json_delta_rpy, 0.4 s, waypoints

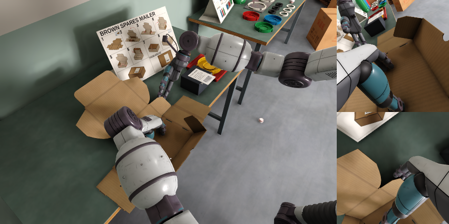R 766 -94 868, -15 91 -40, 34 -33 -88, 119, tips 21 -14 152, 30 130 153, 6 130 154. L 654 101 802, -4 -1 -100, -16 99 0, 95, tips 21 -1 154, 30 -116 155, 5 -117 153. Base. Camera 296 481 1540, 41 -54 -74, -80 -60 0

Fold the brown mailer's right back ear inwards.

{"right": {"position": {"x": -37.9, "y": 12.0, "z": 24.5}, "rotation": {"roll": 4.8, "pitch": -10.8, "yaw": 1.7}, "thumb": {"thumb_x": -0.1, "thumb_y": -0.1, "thumb_z": 0.1}, "index": {"index_x": -0.1, "index_y": 0.0, "index_z": 0.0}, "middle": {"middle_x": 0.0, "middle_y": 0.1, "middle_z": 0.0}}, "left": {"position": {"x": -2.2, "y": 2.4, "z": -12.0}, "rotation": {"roll": 1.2, "pitch": 1.3, "yaw": 0.1}, "grip": 0.82, "thumb": {"thumb_x": 0.4, "thumb_y": 1.8, "thumb_z": 0.0}, "index": {"index_x": 0.0, "index_y": -1.6, "index_z": 0.1}, "middle": {"middle_x": 0.3, "middle_y": 0.4, "middle_z": 1.7}}, "base": {"forward": -0.1, "left": 0.0, "turn_left": 0.0}}
